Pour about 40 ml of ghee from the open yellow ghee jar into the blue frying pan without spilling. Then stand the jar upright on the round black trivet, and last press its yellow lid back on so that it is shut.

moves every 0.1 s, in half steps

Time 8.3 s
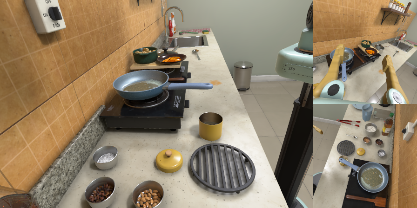C529 R568503403434513574575511565100e624470401

hold
R498504500496502498500
R496512500490506495500
R494522501480510494500
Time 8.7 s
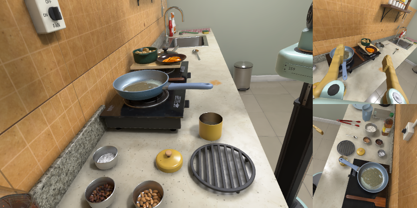C529 R568505403436518575577513562100e624470400

R490534501471514491500
R488544501462518493500
R488550501454522494500
R488552499452524498500
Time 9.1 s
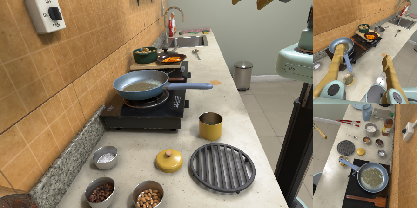C529 R565513404447539575585523548100e623470398

R488550497452524502500
R488550495451524504500
R491550493451526506500
R493550491453528506500
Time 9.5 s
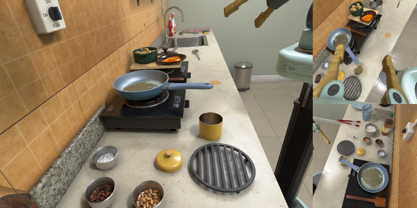C529 R563525403460565565591539517100e622470397

R493548489455530508500
R493548485455530508500
R495548484455530508500
R496546482457532508500
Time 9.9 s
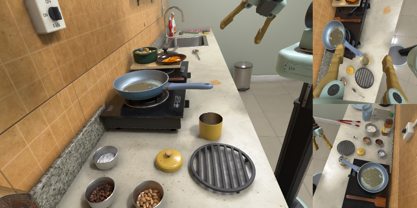C529 R561535400469581549588544483100e621470396

R498546480457534506500
R498546478459534507500
R496546478459536507500
R496544476459536505500
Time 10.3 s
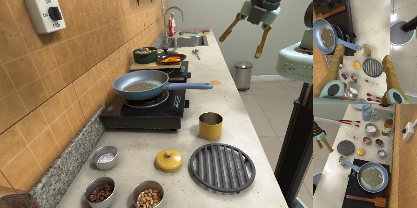C529 R561545395475592531577538448100e619470395

R496544474459538505500
R496546474461538505500
R496548474464540503500
R496550476466540503500
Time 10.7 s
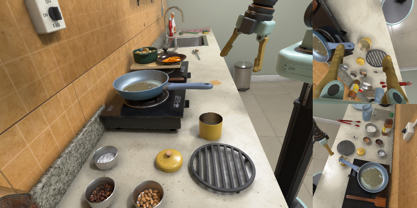C529 R560555389478597512557522421100e615471395

R494552477466542503500
R493562485468542501500
R495576494470544501500
R495590510480534504500
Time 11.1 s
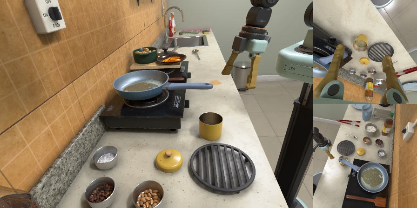C529 R558569387478597497529503404100e606473394

R495598530495518508500
R492596544507492513500
R488586543513470517500
R483568537512456521500
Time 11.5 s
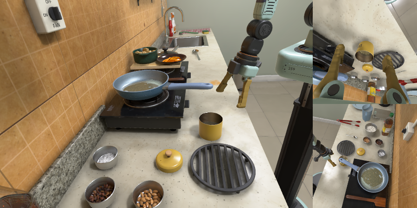C529 R556589395469595498536510407100e588482396

R478552522508450523500
R474538504500450526500
R473526490490456529500
R477514482475466532500
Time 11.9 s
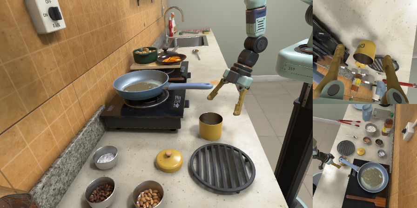C529 R551596396454587483561517423100e578493404

R484502481463478531500
R493492485458492527500
R501486494458504521500
R504486498465510513500
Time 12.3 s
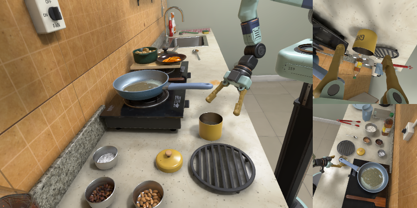C529 R550595393442571460563508422100e578503420

R504490500475510506500
R502494502486506503500
hold
hold
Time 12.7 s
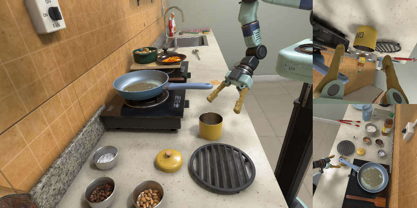C529 R550593394438564455559500419100e579506426

R498502498
R494508496500498500500
R487518491500496500500
R475532484502494500500
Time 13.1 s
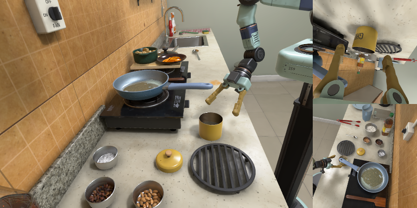C529 R548596392439564454560500420100e578508425

R466542479502492500500
R464546477500492498500
R468544477500494498500
R474540480500494500500
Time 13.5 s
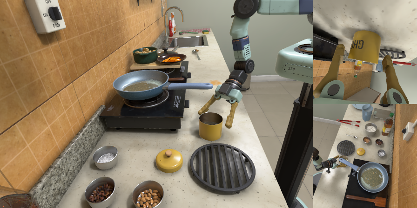C529 R541606387442564450565500424100e572516419

R477534482500494500500
R483526485502496500500
R487518489502496500500
R493510493
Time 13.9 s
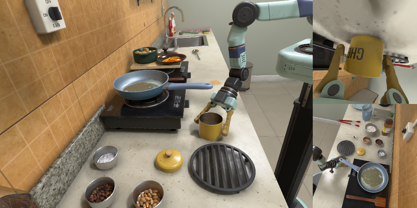C529 R537611384443564448567500426100e570521415

hold
hold
R500498500500500500470
hold
R500500500
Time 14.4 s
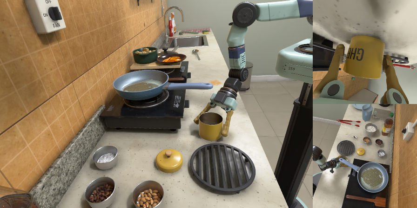C529 R537611384443564448567500426100e570522415

hold
hold
hold
hold
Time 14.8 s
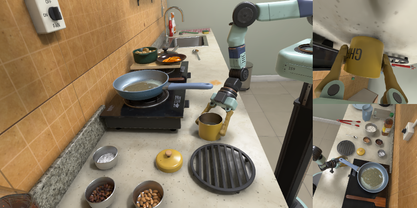C529 R537611384443564449567500426084e570522415

hold
R504494496498506500500
R508484495498510500500
R511468487500520500500
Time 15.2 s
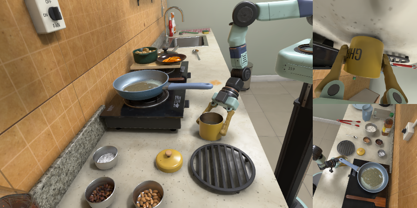C529 R538609384441564450564500424083e570521414

R512454481500528500500
R508444475500534500500
R499440470500536500500
R489440469500538500500
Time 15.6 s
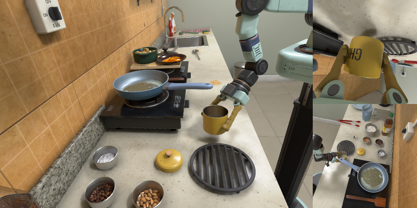C529 R540599379432565466545500411083e569510400

R480440470500538502500
R474438476498538502500
R467432483496538502500
R456426500492538499500
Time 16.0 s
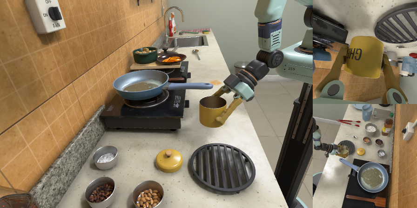C529 R534585374425565485519499402083e577496382

R442420517488536499500
R433422536486528499500
R428428550484522499500
R425436558482522498500
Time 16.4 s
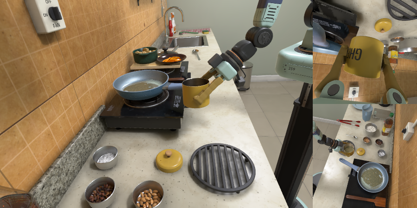C529 R521570380424565495497489401083e586485388

R425444562478524498500
R431458562476528498500
R436470563478530498500
R445480560478532498500
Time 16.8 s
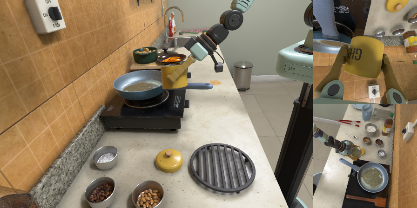C529 R506560393425567499478473406083e585484395

R449486556476532498500
R453492552476532498500
R456496550478532500500
R458500549478532500500
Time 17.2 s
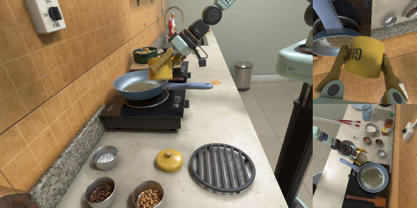C529 R496558404427568504457459419083e581489399

R460504547478532500500
R462510547476532500500
R464518543476532500500
R469526536478528500500
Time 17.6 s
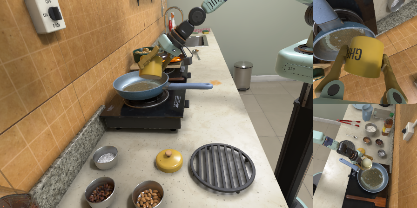C529 R488560413429570508441447439083e575496403

R476530528482524500500
R484526519486518501500
R491518511490512501500
hold
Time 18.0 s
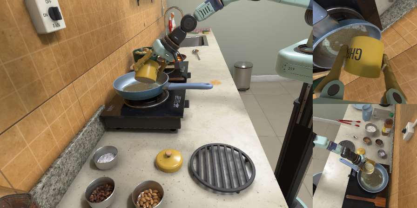C529 R484565418430571510434441454083e572504404

R500502500498502500500
hold
R502500500
hold
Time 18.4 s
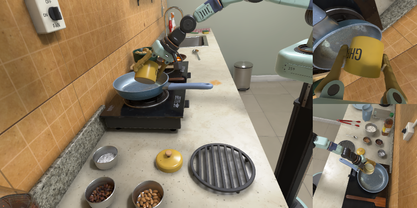C529 R484565418430571510433440455083e572504405

hold
hold
hold
hold
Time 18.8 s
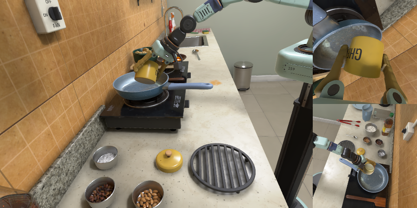C529 R484565418430571510433440455083e572504405

hold
hold
hold
hold
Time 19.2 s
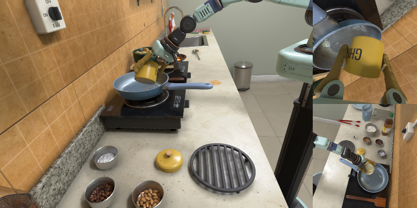C529 R484565418430571510433441455083e572504405

hold
hold
hold
hold
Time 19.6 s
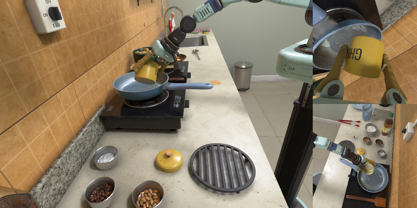C529 R484565418430571510433441455083e572504405

hold
hold
hold
hold
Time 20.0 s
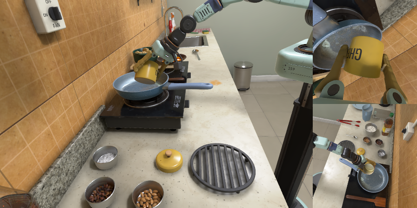C529 R484565418430571510433441455083e572504405

hold
hold
hold
hold
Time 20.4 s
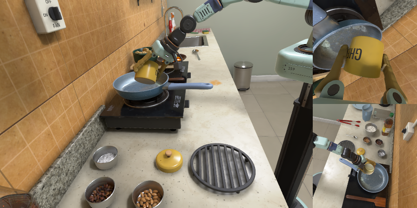C529 R484565418430571510433441455083e572504405

hold
hold
hold
hold
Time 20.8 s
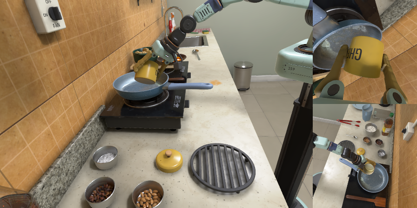C529 R484565418430571510433441455083e572504405

hold
hold
hold
hold
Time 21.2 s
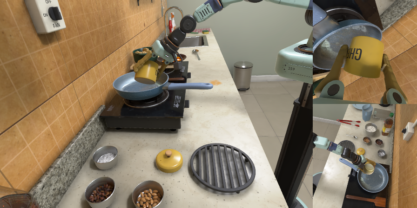C529 R484565418430571510433441455083e572504405

hold
hold
hold
hold
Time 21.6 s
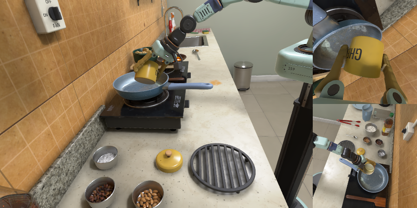C529 R484565418430571510433441455083e572504405

hold
hold
hold
hold
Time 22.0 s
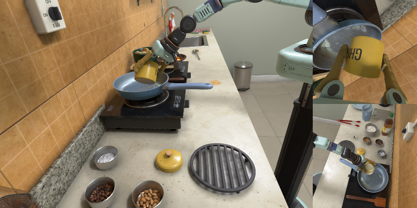C529 R484565418430571510433441455083e572504405

hold
hold
hold
hold
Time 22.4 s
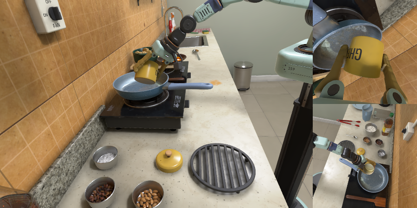C529 R484565418430571510433441455083e572504405

hold
hold
hold
hold
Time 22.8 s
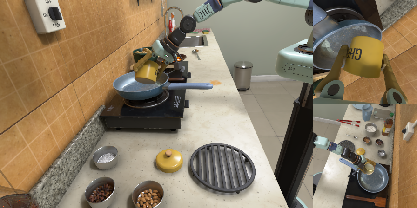C529 R484565418430571510433441455083e572504405

hold
hold
hold
hold
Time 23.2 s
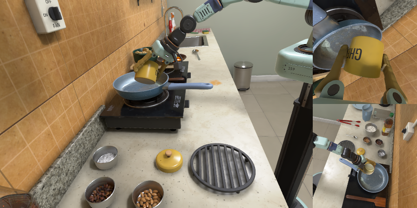C529 R484565418430571510433441455083e572504405

hold
hold
hold
hold
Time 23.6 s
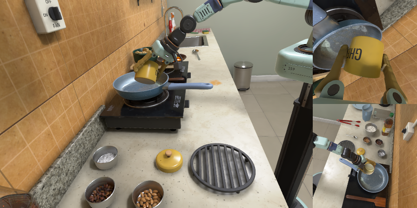C529 R484565418430571510433441455083e572504405

hold
hold
hold
hold
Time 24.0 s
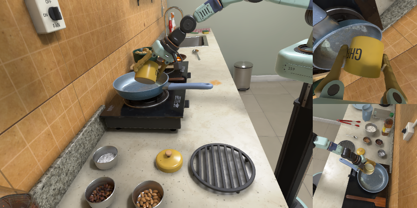C529 R484565418430571510433441455083e572504405

hold
hold
hold
hold
